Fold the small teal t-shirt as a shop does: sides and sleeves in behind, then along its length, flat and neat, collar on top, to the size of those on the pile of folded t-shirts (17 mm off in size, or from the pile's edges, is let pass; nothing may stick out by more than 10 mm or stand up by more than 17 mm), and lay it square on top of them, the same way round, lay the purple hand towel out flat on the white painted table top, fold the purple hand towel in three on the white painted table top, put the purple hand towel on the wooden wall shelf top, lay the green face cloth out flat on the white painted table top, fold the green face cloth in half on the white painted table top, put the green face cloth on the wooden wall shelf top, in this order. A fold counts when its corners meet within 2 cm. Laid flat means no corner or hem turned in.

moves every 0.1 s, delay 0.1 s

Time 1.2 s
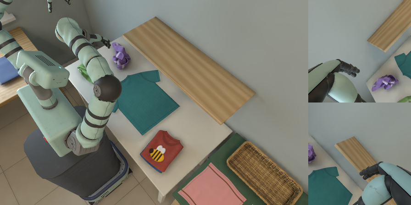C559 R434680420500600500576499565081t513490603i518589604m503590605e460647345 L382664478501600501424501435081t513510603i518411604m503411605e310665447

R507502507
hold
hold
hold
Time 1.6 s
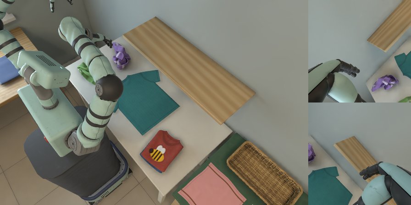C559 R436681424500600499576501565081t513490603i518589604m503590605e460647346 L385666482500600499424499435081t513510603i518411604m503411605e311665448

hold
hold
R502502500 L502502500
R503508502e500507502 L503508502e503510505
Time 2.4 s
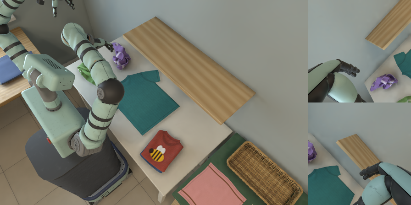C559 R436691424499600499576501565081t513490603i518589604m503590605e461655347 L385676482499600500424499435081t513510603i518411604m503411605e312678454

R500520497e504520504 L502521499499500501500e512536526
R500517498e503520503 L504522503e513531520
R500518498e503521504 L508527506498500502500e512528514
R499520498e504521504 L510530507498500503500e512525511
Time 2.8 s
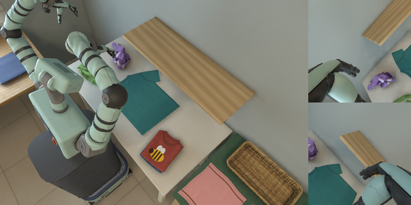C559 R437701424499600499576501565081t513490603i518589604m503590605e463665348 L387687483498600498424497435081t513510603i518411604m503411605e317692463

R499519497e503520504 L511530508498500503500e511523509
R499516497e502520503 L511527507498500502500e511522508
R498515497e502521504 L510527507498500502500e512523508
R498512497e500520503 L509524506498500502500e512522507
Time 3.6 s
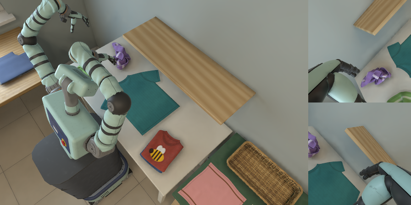C559 R435710423500600499576500565081t513490603i518589604m503590605e463677348 L394705489492599493424490435081t513510603i518411604m503411605e324707468

hold
hold
hold
R500501499500499502500
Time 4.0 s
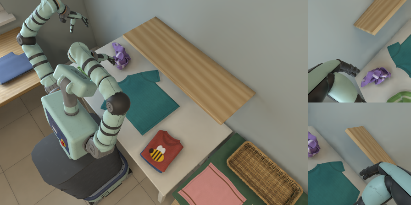C559 R435711423500600499576501565081t513490603i518589604m503590605e463677349 L394705489492599493424490435081t513510603i518411604m503411605e324707468

R496504499500499505500e505502502
R492507499500498509500e507503502
R487510499499497513500e510506503
R483513499498496518500e514508505
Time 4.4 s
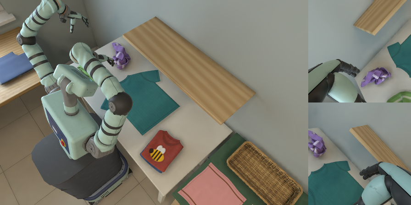C559 R431714423487599498573511567081t513490603i518589604m503590605e466678349 L393705489492599493424490435081t513510603i518411604m503411605e324707468

R479513499498496523500e517510505
R475511498498498527500e520512504
R470508495497499533500e522515505
R465502493496501538500e525517504
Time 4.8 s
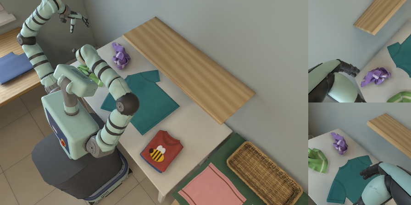C559 R419719422449586493560541569081t513490603i518589604m503590605e474683351 L394705489492599493424490435081t513510603i518411604m503411605e324707468

R464494492494504543500e526519504
R466484493492507547500e527522503
R471472494488511552500e529525502
R480462497484514555500e529527501
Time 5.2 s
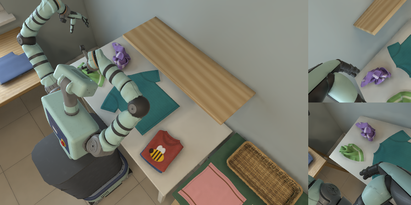C559 R402711420406533494524580556081t513490603i518589604m503590605e485692352 L394705489492599493424490435081t513510603i518411604m503411605e324707468

R492455502479517557500e529529499
R508453508474520558500e528532498
R525455516469522559500e528534495
R542464523465523559500e526535494
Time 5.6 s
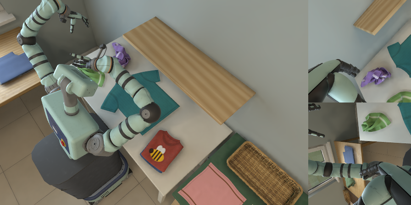C559 R405689425416454527459588523081t513490603i518589604m503590605e496703350 L394705489492599493424490435081t513510603i518411604m503411605e324707468

R555479528461523558500e525536492
R563498529457523556500
R567519527454523554500
R565539521453522551500
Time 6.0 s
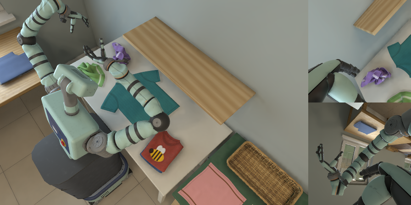C559 R433688440484447583407536506081t513490603i518589604m503590605e505718346 L394705489492599493424490435081t513510603i518411604m503411605e324707468

R560555512452521548500e515533485
R550567501452519544500e512531485
R539575489452518540500e510529484
R527575478453517535500e508525483
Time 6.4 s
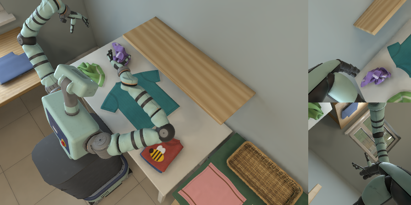C559 R457719442525521594406481529081t513490603i518589604m503590605e511731339 L394705489492599493424490436081t513510603i518411604m503411605e324707468

R517573468455514531500e505522483 L499498498
R509566461457512526500e504519483
R502558457460511522500e503517486
R498548455464509518500e502515486
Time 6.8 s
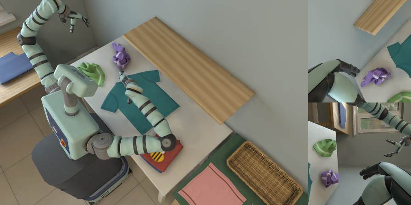C559 R462750425519581556425475561081t513490603i518589604m503590605e513740331 L394705489492599493424490435081t513510603i518411604m503411605e324707468

R496539456467507515500e501513489
R495530459471505512500e500511491
R494523464476503509500e500509493
R494516470481502506500e500507495
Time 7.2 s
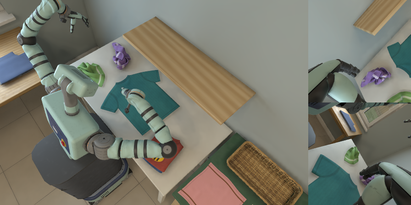C559 R460766407505599516433491574081t513490603i518589604m503590605e513745326 L394705489492599493424490435081t513510603i518411604m503411605e324707468

R496511477485502505500e500506496
R497506484490501503500e500504498
R498503491495500501500
hold
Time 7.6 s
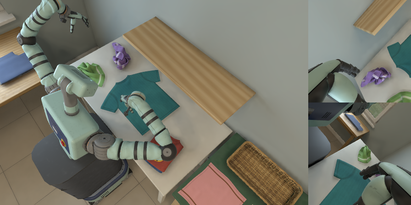C559 R459770399500600500435500576081t513490603i518589604m503590605e513747324 L394705489492599493424490435081t513510603i518411604m503411605e324707468

hold
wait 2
R499498499
R499497498
hold
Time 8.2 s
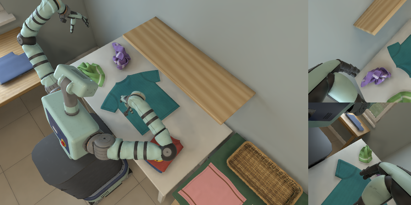C559 R458769399500600500435500576081t513490603i518589604m503590605e513746324 L394705489492599493424490435081t513510603i518411604m503411605e324707468

hold
hold
L499502502500501500500
L497512510500504501500
L496529521500508503500e495519513
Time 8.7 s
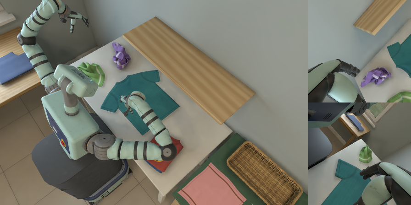C559 R458769399500600500435500576081t513490603i518589604m503590605e513746324 L394706490492599494423489437081t513510603i518411604m503411605e324709470

L499549530500514504500e493530518
L504568533501522505500e496542525
L514585529502530506500
L528597515503538505500e509561530
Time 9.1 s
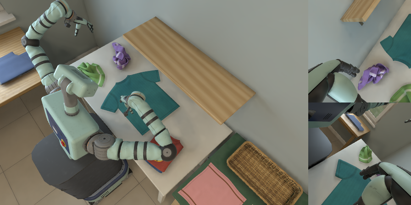C559 R458769399500600500435500576081t513490603i518589604m503590605e513746324 L395732503483599498410484459081t513510603i518411604m503410605e322727481

R500499499 L543597497504541501500e519567529
L559581481505536494500e533566526
L569560468505530488500e541562520
L572544455505528485500e549555514
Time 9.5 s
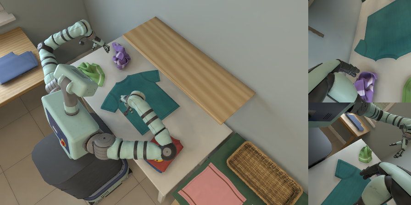C559 R458769399500600500435500576081t513490603i518589604m503590605e513746324 L416771502488599512402487513081t513510603i518411604m503410605e335755492

L568530446505526485500e551547508
L558519444505524485500e548537503
L544509450505520487500e539527499
L529503462503514490500e529518497
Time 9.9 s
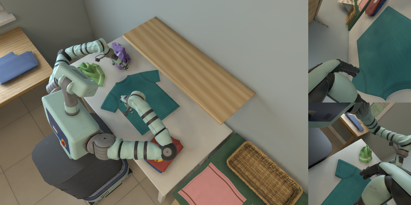C559 R459769399500600500435500576081t513490603i518589604m503590605e513746324 L445784480514597520413503549081t513510603i518411604m503410605e355771494

L515499478501507494500
hold
hold
hold
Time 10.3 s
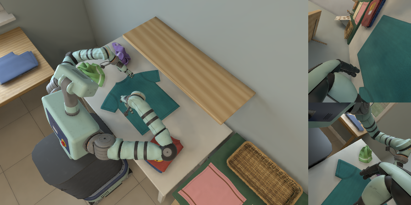C559 R459769399500600500435500576081t513490603i518589604m503590605e513746324 L452785472523595520418508557081t513510603i518411604m503410605e359773494

L499499500
R502500499t500504501i500497501m500496500 L501499500t500497501i500503501m500504500
R508506501t500509501i500491501m500490500 L505501501t500491501i500509501m500509500
R516512503501500499500t500511501i500489501m500488500 L509504503501500499500t500488501i500511501m500512500
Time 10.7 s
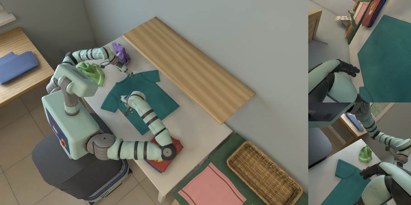C559 R459770399500600500435500576081t513492604i518587605m503588605e513748323 L452785472523595520418508557081t513509604i518413605m503413605e360773493

R526518506502500498500t500513500i500488500m500488500 L514507505t500488500i500512500m500512500
R533523508502501497500t500511500i500489500m500488500 L519510507501500498500t500489500i500511500m500512500
R536525509502501497500t500511500i500489500m500488500 L522511508502500498500t500489500i500511500m500512500
R537524510503500497500t500507500i500496500m500497500 L522511509502500498500t500493500i500503500m500502500
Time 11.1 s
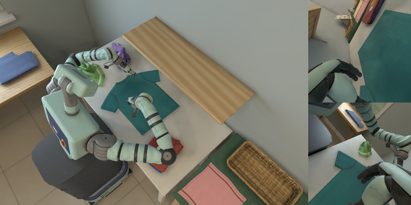C559 R472779402503600502435500576054t513506605i518572606m503572605e512755319 L460789475525595521419509557054t513494605i518428606m504428605e366778492

R538524512503500497500t500501500m500499500 L522511510502500498500t500499500m500501500
R538523513502500497500t500503500i500497500m500497500 L523511511502500497500t500497500i500503500m500503500
R538522514502500496500t501513498i500490499m500494499 L524511511t501487498i500510499m500506499
R538521515503500496500t500499500i500499500m500499500 L523511512502500498500t500501500i500500499m500501500
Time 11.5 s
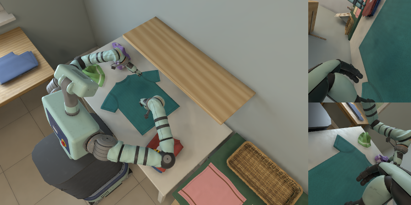C559 R489790408506600506435499576044t513511605i518568606m503568605e511763320 L470795480528593523419510558045t513489605i518432606m504432605e374782489

R538519515503501496500t500499500i500501500m500499500 L524511513502500498500t500501500i500500499m500501500
R539518516502501496500i500503500 L524512513502500497500t499504500i500498500
R539517518502500497500 L525512514
R538516519502500497500 L525511515
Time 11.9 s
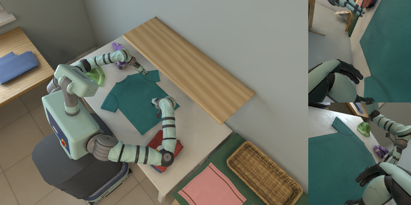C559 R507799416510599509435500576041t513513604i518566605m503566605e511770326 L482801486530592525420510559041t513487604i518434605m504434605e383784486

R538515520502500496500 L526511516502499498500
R538514520502500496500 L526512516
R537512520503501497500 L525511516
R533510519502501497500 L523510515501500498500
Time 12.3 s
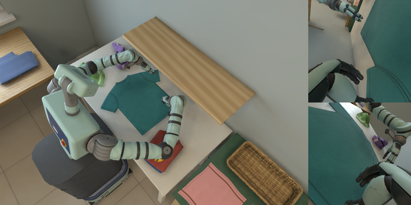C559 R524807425512599511435500576041t513513604i518566605m503565605e510773338 L493807494531592526419511558041t512487604i518434605m504434605e394783481

R526506516502500497500 L518507512
R518503512 L512504508
L505500504
R501497501
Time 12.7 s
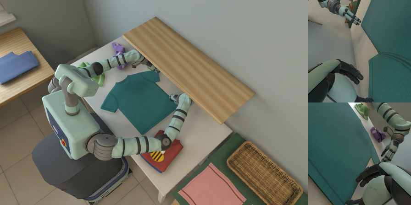C559 R535811431514598513435499576041t513513604i518566605m503565605e508773347 L501811499532591526420512559041t512487604i518434605m504434605e401781478

hold
hold
L499498499501500500500
hold
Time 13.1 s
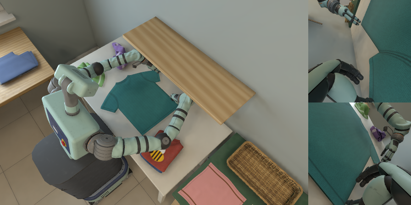C559 R535810431515598513435499576041t513513604i518566605m503565605e508773347 L501811499532591527420511558041t512487604i518434605m504434605e401781478

hold
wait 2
L498498500
R498498500 L498497500
L498496499
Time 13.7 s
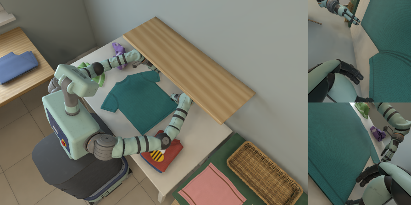C559 R535810431515598514435499576041t513513604i518566605m503565605e508773347 L501810499532591527420511559041t512487604i518434605m504434605e401781478

L498497499
hold
hold
R499500499 L499500500
R499503500499500500500 L499503501501500501500
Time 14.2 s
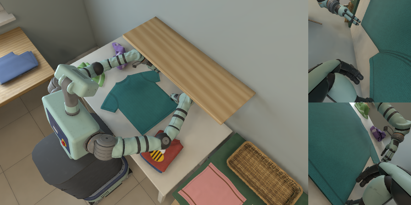C559 R535810431515598514435499576041t513513604i518566605m503565605e508773347 L501810499532591527420511559041t512487604i518434605m504434605e401781478

R500506501 L500506502503501502500
R500507501499500501500 L500508503503502502500
R500506500 L499507503503501502500
R499504500499500501500 L499504501502501502500
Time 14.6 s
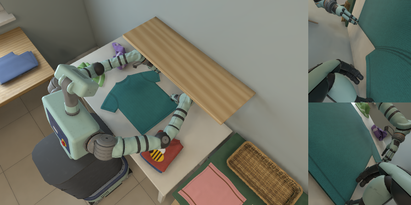C559 R535814432514598512435500576041t513513604i518566605m503565605e508774349 L501814501530591530421507560041t512487604i518434605m504434605e403780477

L499501500
hold
hold
hold
R499499500 L499499499
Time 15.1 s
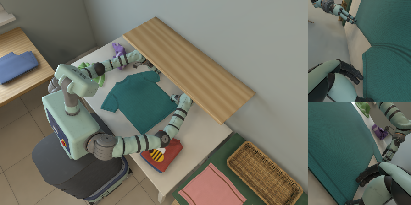C559 R535815432513599511435500576041t513513604i518566605m503565605e507774350 L501815501529591531421505561041t512487604i518434605m504434605e404780477

R499500500 L499501499
R499501499 L499501500
R499501499 L499500500
R499501500 L499500500
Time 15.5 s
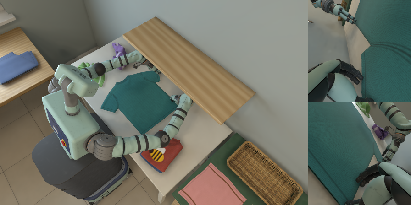C559 R535816432513599511435500576041t513513604i518566605m503565605e507774350 L502816501529591530421505561041t512487604i518434605m504434605e404780476

L499501500
R499500499 L499501500
L500501500
Lt500500501i500500501
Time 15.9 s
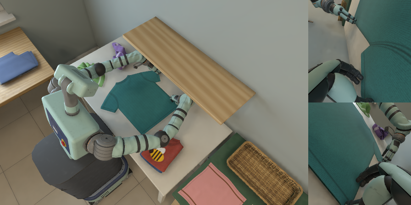C559 R535816432513598511435500576041t513513604i517566605m503565605e507775350 L502816501530591531421505561041t512487604i518435605m504434605e405780476

R500501500 L499501500
Lt501500501
Rt500501500 L499502500
Lt501500500
Ri500499501
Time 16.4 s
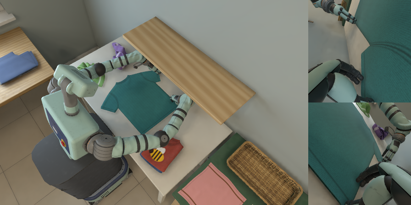C559 R535816432513598512435500576040t513513604i518566605m503565605e507775351 L502816501530590531421505561040t512487605i517435606m504434605e405779476

Rt499500500
R499502500 Li501499500
Rt500503500i500496500m500497500 Lt501497500i501504500m500503500
R500501500500500500500t500505500i500494499m500495500 Lt501495500i500506500m500505500
R499501500501500501500
R498502501t500504500i500494500m500495500 Lt501495500i500507500m500505500
R498501502t501504500m500495500 Lt501495500i500507500m500505500
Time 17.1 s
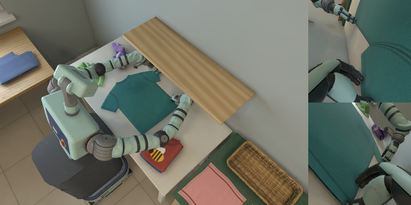C559 R535816432512598513435498576033t512516604i517561605m504561605e507775351 L502816501530590531421505561034t512484605i517438606m504439605e405779476

R497501502i500496500m500495500 Lt501495500i501507499m500505500
R497502502t501505500i500494500m500495500 Lt500495500i501508499m500505500
R498501502t501505500i500495500m500495500 Lt500495500i501508499m500505500
R498501502i500495500m500495500 Lt500494500m500505500
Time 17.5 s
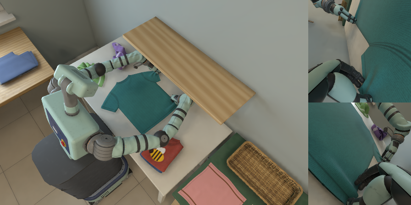C559 R534816433512598513435498576024t512519605i517556605m504555605e507775351 L502816501530590530421506561023t512479605i518444605m504445605e405780476

R497502502t501505500i500494500m500495500 Lt500495500i500505500m500505500
R497501502t501505500i500494500m500495500 Lt500494500i500505500m500505500
R498501501t501505500i500494500m500495500 L498503501t500494500i500505500m500505500
R498502501t500505500i500494500m500495500 Lt500494500i500501500m500505500
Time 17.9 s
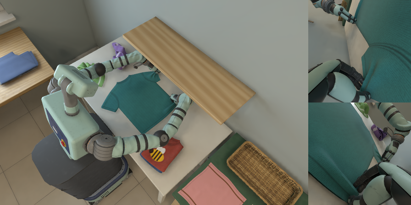C559 R534816434512598513435498576013t512524605i517550606m504549605e506775352 L502816501530590530421506561011t512473605i517448606m504451605e405780476

R497501502t500505500i500493500m500495500 Lt500494500m500505500
R498501502500500500500t500506500i501493499m500495500 Lt500494500m500505500
R499502501t501506500i501493498m500495500 L499502500t500493500m500505500
Rt501507500i500494498m500494500 Lt500493499m500506499
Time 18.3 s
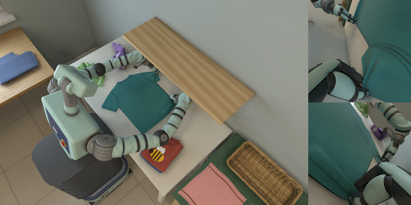C559 R533816435512598513435498576004t512527605i518544606m504543606e506775352 L502816501530590530421506561003t512467605i517448606m504456606e405779476

Rt501510497i499494498m500497498 Lt500493499i500502500m500502499
Rt503525490i498484493m501492495 L499503501t502480493i500513496m500508496
Rt505537480i496476487m501488492 Lt504467484i499521491m501513493
R499501500t506540477i497474484m501486492 Lt506459476i499526487m502517490
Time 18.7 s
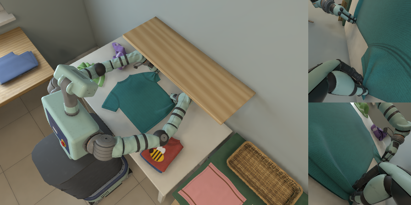C559 R533816435512598513435498576000t512529605i517542605m504541605e506775352 L502816501530590530421506561000t513464606i518451605m503456607e406779476

L498503500
Li495523488
Li497524488m502514492
Ri496476486
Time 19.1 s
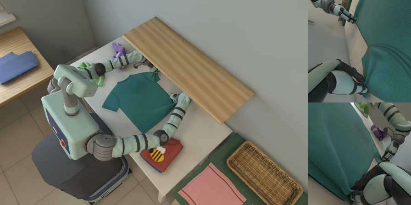C559 R533816435512598513435498576000t512529605i518540605m503540605e506775352 L502816501530590530421506561000t514463605i519451605m503459606e406779476

hold
Ri496476485
Ri496476485
hold
L499503500
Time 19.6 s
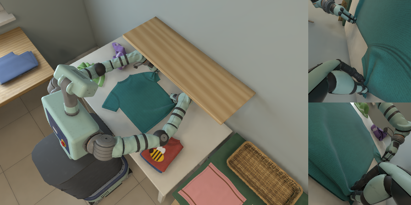C559 R533816435512598513435498576000t512529605i518540605m503540605e506775352 L502816501530590530421506561000t514463605i519451605m503459606e406779476

R500500499 L498500500
R499498499500500499500 L498497499
R499496499501500499500 L498492499501500500500
R498494498501500499500 L496487498
R497491497501500499500 L495482496
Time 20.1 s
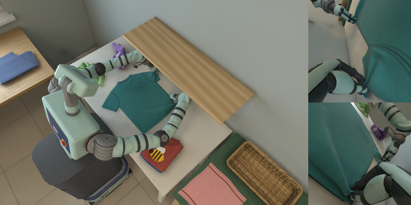C559 R533816435513598514435498576000t512529605i518539605m503540605e507775350 L502814501529590531421505561000t514463605i519451605m503459606e404779477

R496490497502500498500 L494479495500501499500
R496490497502500498500 L493478494
R496490497501500498500 L492479493500501500500
R495490496501500498500 L491479493
